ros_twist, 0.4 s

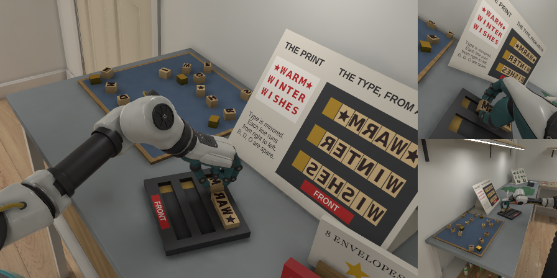R 476 -521 49, 13 -7 -99, 83 -54 15, 22, tips 15 27 124, 24 64 126, 6 65 126, -10 42 56, -22 42 51. Base. Camera -48 -895 635, 64 48 -60, 64 -77 6

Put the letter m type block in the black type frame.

twist: {linear: {x: -0.009, y: 0.002, z: -0.020}, angular: {x: 0.03, y: 0.08, z: 0.00}}
gripper: {position: 0.008}
thumb: {thumb_x: 0.000, thumb_y: 0.000, thumb_z: 0.000}
index: {index_x: 0.000, index_y: 0.000, index_z: 0.000}
middle: {middle_x: 0.000, middle_y: 0.000, middle_z: 0.000}
ring: {ring_x: 0.000, ring_y: 0.000, ring_z: 0.000}
little: {little_x: 0.000, little_y: 0.000, little_z: 0.000}
cmd_vel: {linear: {x: 0.000, y: 0.000}, angular: {z: 0.000}}
